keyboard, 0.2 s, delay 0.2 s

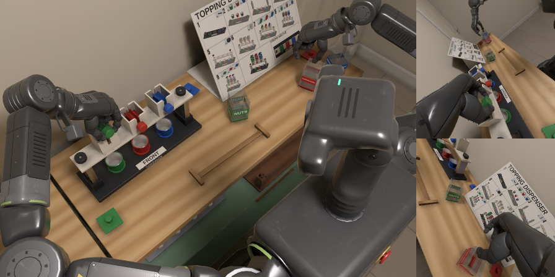R 295 755 816, 1 100 4, -94 0 33, 23, tips 15 21 124, 16 73 125, 6 44 74, -10 40 66, -21 39 59. L -241 682 488, 0 100 1, -73 0 -68, 10, tips 17 -29 124, 16 -62 125, 7 -45 62, -10 -43 56, -22 -42 51. Base. Camera 905, -1 83 56, 100 1 0

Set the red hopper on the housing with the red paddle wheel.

R> d9 f7 w5 k1 e2 x1 L> x10
